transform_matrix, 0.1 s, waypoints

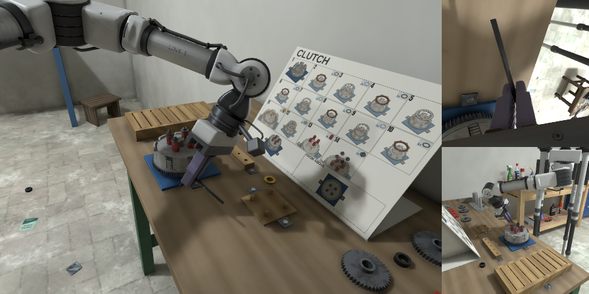R 559 -284 66, -36 38 -85, -87 18 45, 4. Base. Camera 171 -459 392, 83 25 -51, 31 -95 5
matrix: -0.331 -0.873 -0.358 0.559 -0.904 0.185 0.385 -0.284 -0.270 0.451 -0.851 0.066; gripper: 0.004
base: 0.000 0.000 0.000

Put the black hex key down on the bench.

matrix: -0.271 -0.878 -0.395 0.552 -0.915 0.106 0.390 -0.289 -0.300 0.467 -0.832 0.042; gripper: 0.000
base: -0.001 0.000 0.000
